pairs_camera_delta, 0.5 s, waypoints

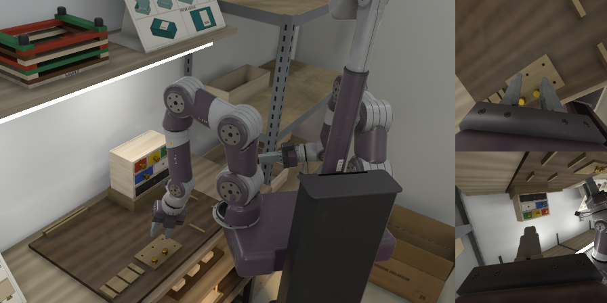R 123 25 1603, -98 13 13, -5 50 -87, 0. L -212 256 1413, -36 72 59, 92 18 34, 36. Base. Camera 1042, 8 -86 -51

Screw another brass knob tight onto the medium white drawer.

R: position x=+0 y=+0 z=+0 grip=+1 | L: position x=+17 y=+23 z=-23 rotation rx=-6.2 ry=+3.7 rz=-17.7
